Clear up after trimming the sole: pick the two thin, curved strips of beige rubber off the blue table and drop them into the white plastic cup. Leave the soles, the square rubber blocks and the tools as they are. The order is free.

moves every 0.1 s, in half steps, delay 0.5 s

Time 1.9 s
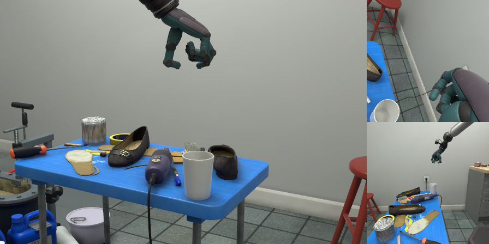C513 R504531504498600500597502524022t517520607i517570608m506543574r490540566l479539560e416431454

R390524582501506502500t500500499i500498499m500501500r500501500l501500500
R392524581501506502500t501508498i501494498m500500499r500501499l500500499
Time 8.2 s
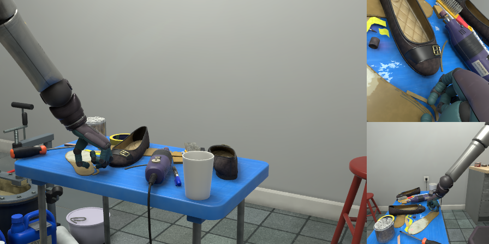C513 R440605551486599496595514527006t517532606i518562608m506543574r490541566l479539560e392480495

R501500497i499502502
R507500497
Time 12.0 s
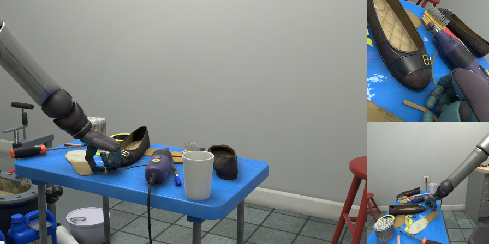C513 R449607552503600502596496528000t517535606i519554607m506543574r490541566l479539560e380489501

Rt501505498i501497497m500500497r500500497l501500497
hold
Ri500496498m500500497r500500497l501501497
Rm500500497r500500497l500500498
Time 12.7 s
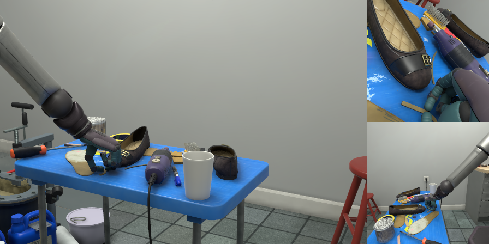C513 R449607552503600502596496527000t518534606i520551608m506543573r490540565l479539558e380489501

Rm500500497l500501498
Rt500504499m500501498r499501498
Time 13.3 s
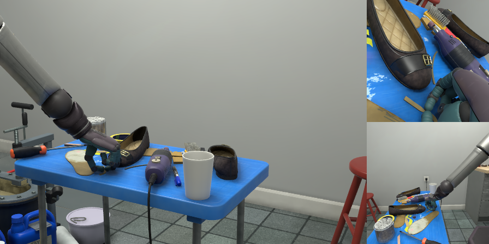C513 R449607552503600502596496528000t518535606i520550607m507543567r491540559l479540554e380489501

R499476498
R499472498
R499466498t500504498i501495497
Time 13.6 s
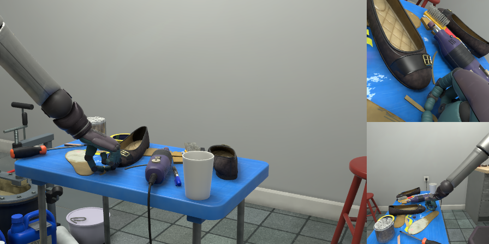C513 R449607552503600502596496528000t518536606i520550607m507544565r490541558l478541553e380489501

R499460498e515468479
R499454498e516464474
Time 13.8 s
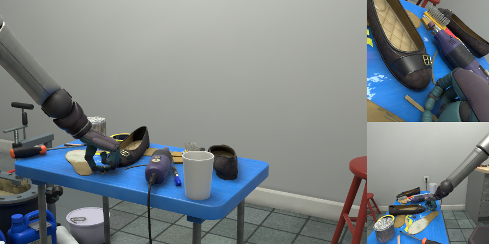C513 R449607552503600501596496528000t518536606i520550607m507545564r490541558l478541552e380489500

R499452498
R499462498
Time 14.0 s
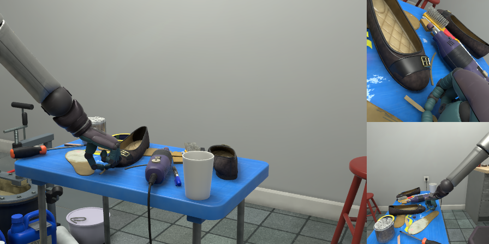C513 R449605552503600501596496528000t518536606i519550607m507544564r490542557l478541552e381488500

hold
hold
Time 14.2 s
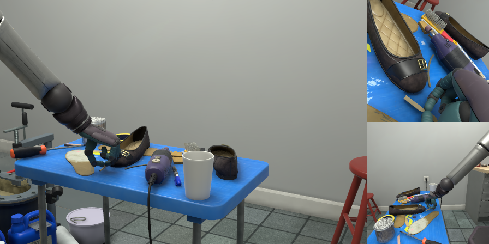C513 R449602552503600501596496528000t518536606i519550607m507544564r490542557l478541552e381486499

hold
hold
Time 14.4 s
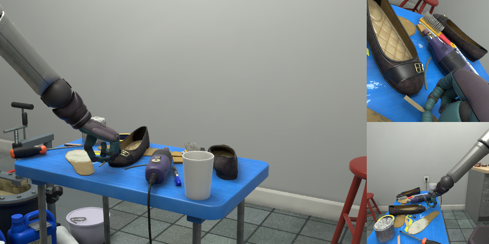C513 R449600552503600501596496528000t518536606i519550607m507544564r490542557l478541552e382483497

R508472493
R518444484497500499500
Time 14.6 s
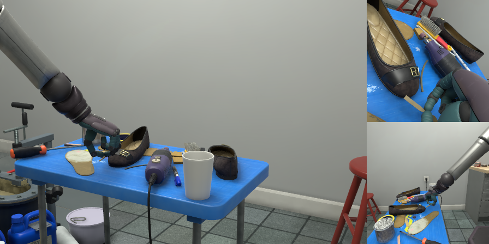C513 R449596552503600501596496528000t518536606i519550607m507544564r490542557l478541552e383480495

R532414477486500497500
R541400469474500493500
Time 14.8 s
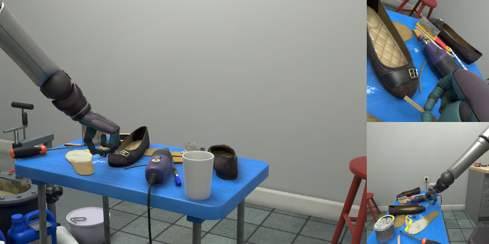C513 R449595552503600501596496528000t518536606i519550607m507544564r490542557l478541552e383480494

R557404460462500491500
R569416451457500489500
R579438443453500489500
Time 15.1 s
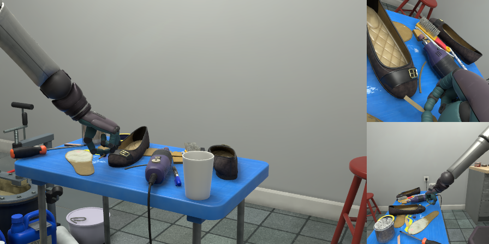C513 R449595552503600501596496528000t518536606i519550607m507544564r490542557l478541552e383479494

R582454442452502487500
R582470442450502488500
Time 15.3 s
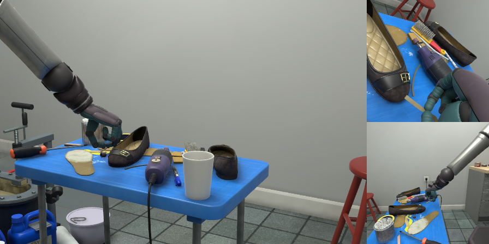C513 R451588551504600499596496528000t518536606i519550607m507544564r490542557l478541552e385475490

R582480442450502488500
R580486442450500488500
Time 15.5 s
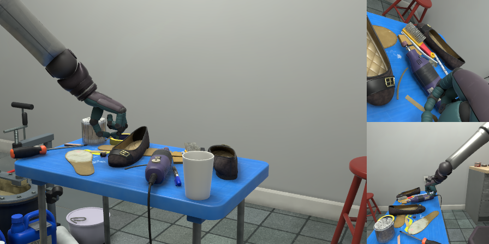C513 R454582549506600493596497528000t518536606i519550607m507544564r490542557l478541552e389471486

R580490441450500488500
R582490442451500485500t500505498
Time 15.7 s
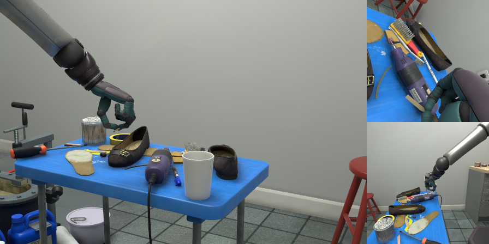C513 R462574543509597478596497528000t518536606i519550607m507544564r490542557l478541552e392470485

R583490439451500485500
R587490438451500485500
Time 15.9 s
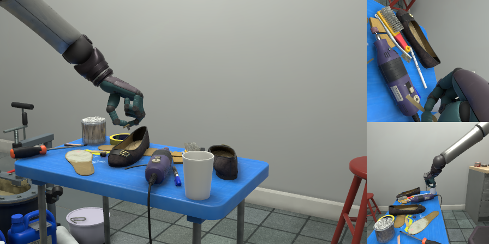C513 R469571538513593464596498528000t518536606i519549607m507544564r490542557l478541552e394471486

R588490435452502487500
R590490434454502488500
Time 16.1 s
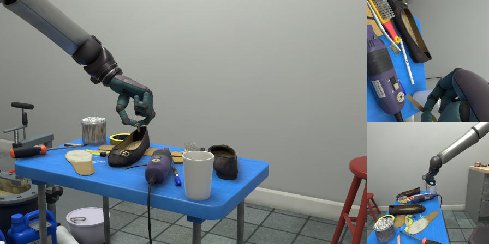C513 R476570533515586452596499528000t518536606i520549607m507544564r490542557l478541552e397474489

R588492435459502488500
R579492443467500492500
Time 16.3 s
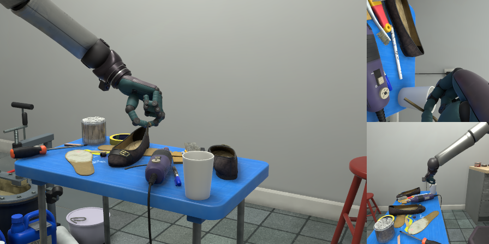C513 R481569529518580443596499528000t518536606i520548606m507544564r490542557l478541552e399478492

R563494453476500492500
R540494469485500495500
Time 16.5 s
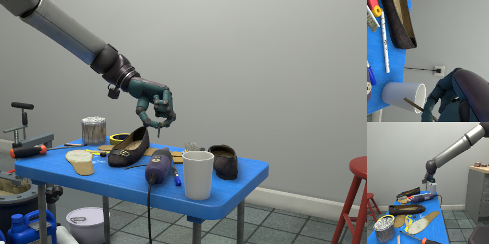C513 R488568524521571433596499529000t518536606i520548607m507544564r490542557l478541552e401482494

hold
R506498493
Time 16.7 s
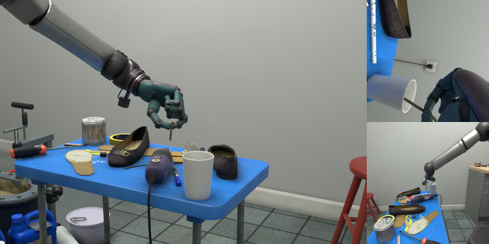C513 R497567517523558422596500528000t518536606i520548607m507544564r490542557l478541552e404486497

R500498496
hold
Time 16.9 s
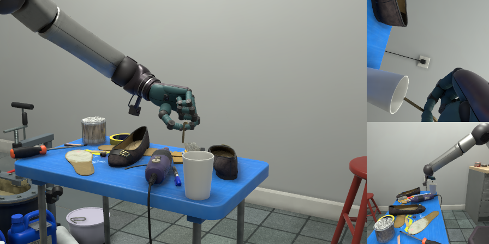C513 R504566512524549416596500528000t518536606i520548607m507544564r490542557l478541552e408490499

hold
R499516496
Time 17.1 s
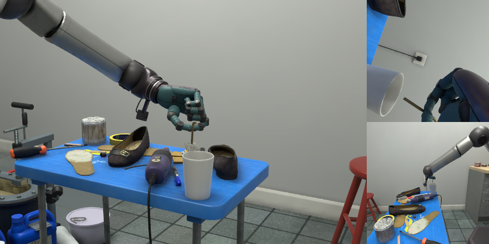C513 R508565509525544413596500527000t518536606i520548607m507544564r490542557l478541552e410492499

R500534496
R502548495
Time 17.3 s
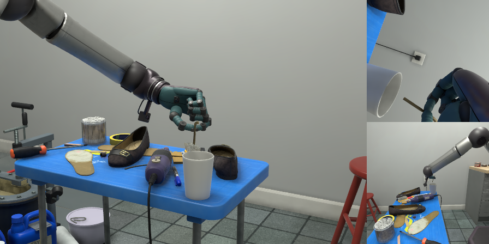C513 R509565509525542413596500527000t518536606i520548607m507544564r490542557l478541552e410492500

R502552495
R502548495
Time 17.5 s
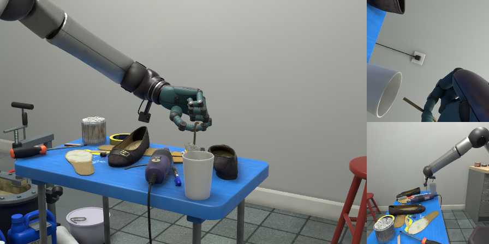C513 R509565508525542413596500527000t518536606i520548607m507544564r490542557l478541552e410492500

R500540494
R500524496
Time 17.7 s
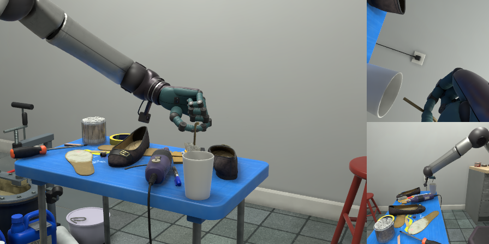C513 R509566508525542413596500528000t518536606i520548607m507544564r490542557l478541552e410492500

hold
hold
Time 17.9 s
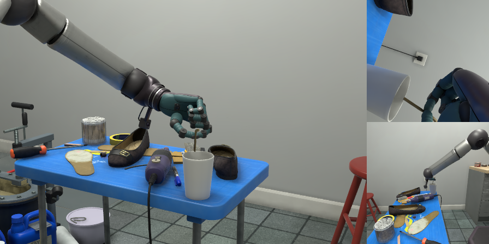C513 R510570508525542413596500528000t518536606i520548607m507544564r490542557l478541552e411495501

R499500498
hold
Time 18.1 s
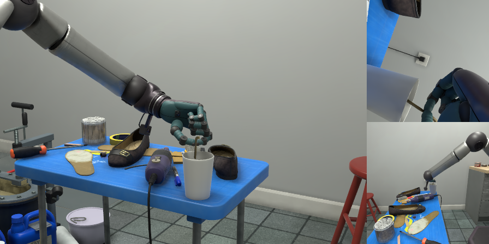C513 R510574508525542413596500527000t518536606i520548607m507544564r490542557l478541552e411497502

hold
Rt500504498i500498498m500500501r500500501
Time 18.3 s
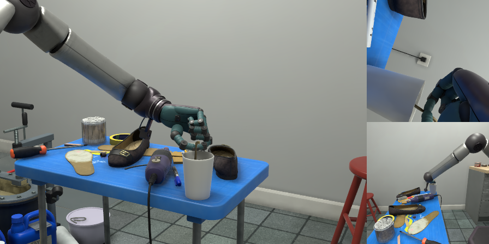C513 R510576508525542413596500527000t518536606i520548607m507544564r490542557l478541552e412499503

Rt500500499i499504500m500498503r500499502l501498502
Rt500497500i499511501m500499507r500499506l500499503
Rt500495501i498513502m500500505r500499505l500498506
Ri499509501m500500503
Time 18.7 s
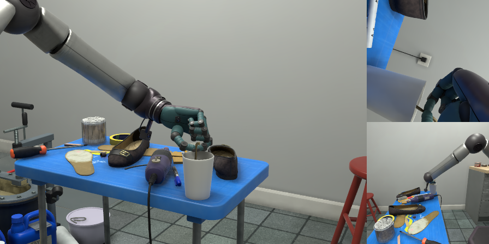C513 R510577507525542413596500528000t518536606i520548607m507544564r490542557l478541552e412499503

Rm500500502r500500502l501499504
Rt500499500m500500502r500500502
Rm500501504r500500502
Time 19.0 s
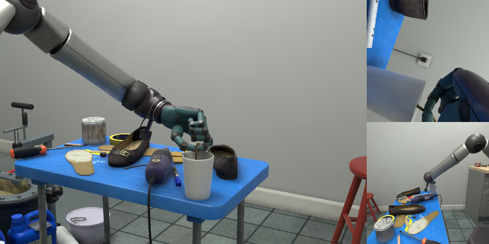C513 R510577507525543413596500528000t518537606i519551606m507543566r490541559l479540553e412499503

R493492505r500500502
R484480515
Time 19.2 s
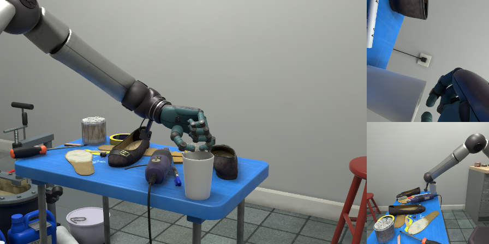C513 R510577507525542413596500528002t518534606i518558608m507543570r490541562l478540556e412499503

R471470531503496503500
R456466547507490508500
R443472563514484514500
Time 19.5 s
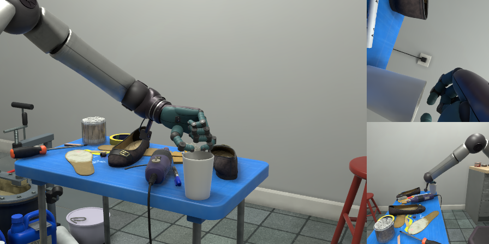C513 R510577507525542413596500528005t518532607i518562608m507543572r490540564l479539559e412499503

R434484573518478519500
R432496574522474523500
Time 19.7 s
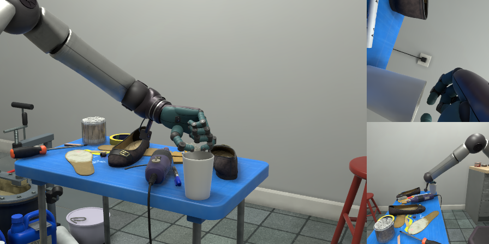C513 R510577507525542413596500528006t518532607i518562608m507544573r490540565l479539560e412499503

R434504573526472526500
R437508570527470526500
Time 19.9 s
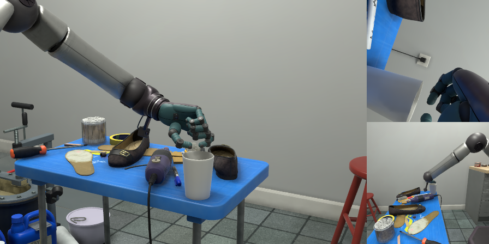C513 R508575510525543413596500528006t518532607i518562608m507544575r490540566l479539560e411498502

R440510567527470526500
R440512565527470526500
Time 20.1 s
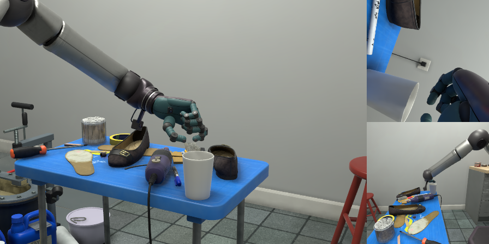C513 R504572515527546416595502532006t518532607i518562608m507544575r490540566l479539560e408494501

R441512564527470526500
R443512563528470528500
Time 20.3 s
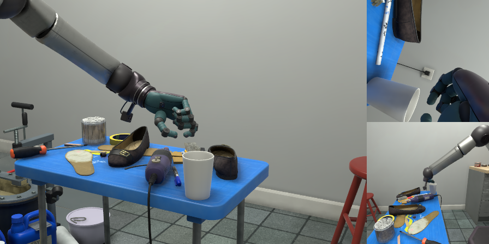C513 R499572521530552420592506538006t518532607i518562608m507544575r490540566l479539560e406490500

R441516564528470528500
R440522567528470528500
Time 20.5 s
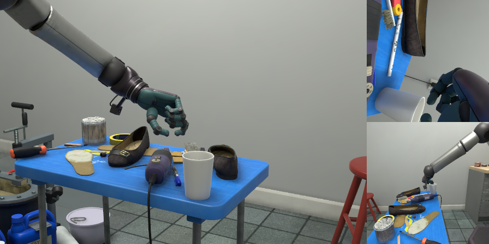C513 R494573527532560427588509546006t518532607i518562608m507544575r490540566l479539560e404486497

R437532570527470526500
R441544568524474523500
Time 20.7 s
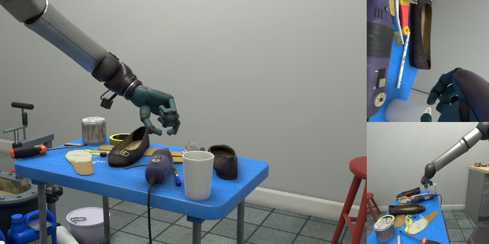C513 R489575533533568434583512554006t518532607i518562608m507544575r490540566l479539560e403482495

R447556562521478520500
R455562550514484514500
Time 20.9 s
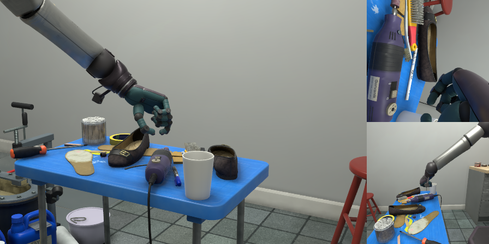C513 R485576538533575442577513562006t518532607i518562608m507544575r490540566l479539560e404479492

R464560540
R474546527
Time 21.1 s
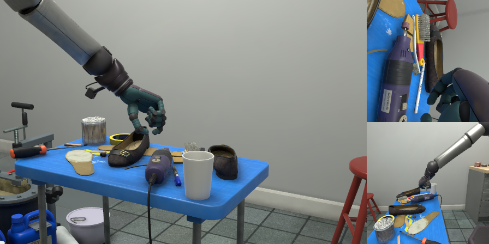C513 R480578544532581451571514569006t518532607i518562608m507544575r490540566l479539560e405477490

R484526515
hold
